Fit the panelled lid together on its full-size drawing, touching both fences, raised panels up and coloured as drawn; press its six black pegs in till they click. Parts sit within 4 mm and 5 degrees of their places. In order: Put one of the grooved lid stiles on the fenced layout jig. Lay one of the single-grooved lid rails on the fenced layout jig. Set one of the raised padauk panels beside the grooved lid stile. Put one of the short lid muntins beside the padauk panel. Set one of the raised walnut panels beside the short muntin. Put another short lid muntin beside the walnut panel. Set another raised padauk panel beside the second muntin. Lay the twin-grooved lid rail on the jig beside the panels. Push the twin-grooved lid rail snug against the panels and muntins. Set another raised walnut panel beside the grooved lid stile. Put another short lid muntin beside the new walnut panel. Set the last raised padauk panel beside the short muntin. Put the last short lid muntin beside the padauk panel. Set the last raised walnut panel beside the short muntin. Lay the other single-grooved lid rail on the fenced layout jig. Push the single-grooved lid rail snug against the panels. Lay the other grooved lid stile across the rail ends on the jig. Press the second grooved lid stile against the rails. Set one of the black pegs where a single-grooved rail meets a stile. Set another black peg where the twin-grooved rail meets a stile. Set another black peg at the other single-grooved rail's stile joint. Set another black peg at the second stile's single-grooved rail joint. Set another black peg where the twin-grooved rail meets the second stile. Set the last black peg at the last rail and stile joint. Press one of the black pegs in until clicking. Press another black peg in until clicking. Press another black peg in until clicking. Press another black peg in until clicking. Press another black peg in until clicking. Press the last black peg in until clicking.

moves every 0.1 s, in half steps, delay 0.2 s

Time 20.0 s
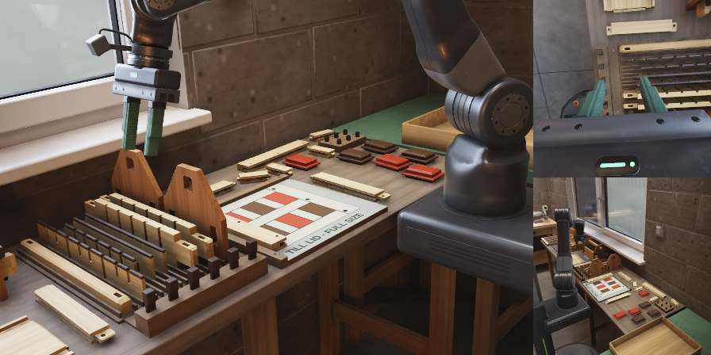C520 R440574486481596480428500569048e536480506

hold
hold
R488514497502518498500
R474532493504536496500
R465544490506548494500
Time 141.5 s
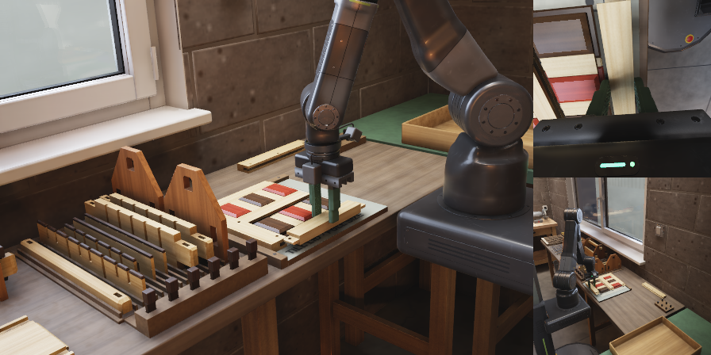C520 R516631538500600500571500429033e531482522

hold
hold
hold
R500500498500500502510
R500500498500500502506
hold
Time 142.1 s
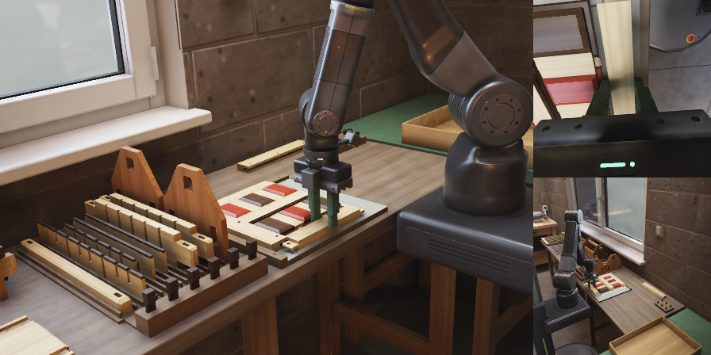C520 R515633538500600500571500429033e528484521

hold
hold
hold
R502490502
R502474502
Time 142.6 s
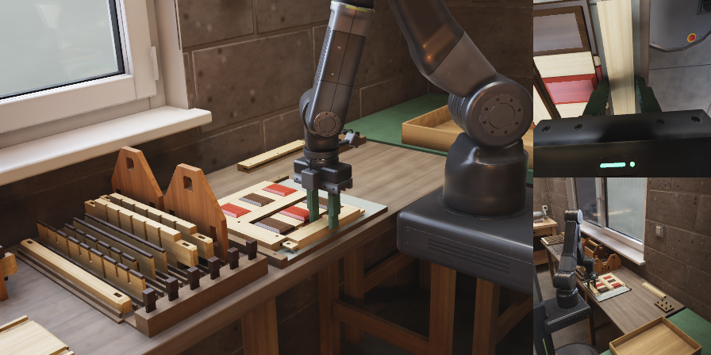C520 R515633537500600500571500429039e528484521

R504470500500490500540
R506482496500470500540
R508496494500452500540
R510500493500442500540
R510500493500436500540
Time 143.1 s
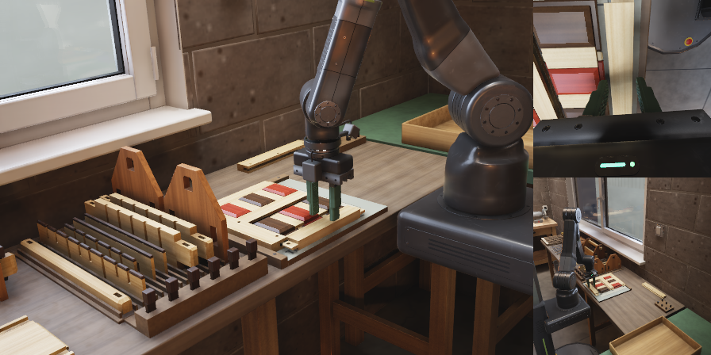C520 R516628537500600500578500437039e534480521

R510500493500434500523
R510500493500436500500
R510498493500436500500
R512498491500436500500
R512500491500436500500
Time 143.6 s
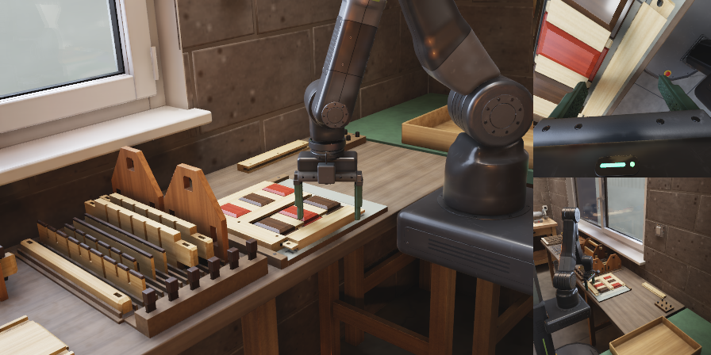C520 R518628535500600500600501490100e534480519

R510500493500436500500
R510500493500436498500
R510498493500440498500
R508498494500448500500
R506512496498464500500
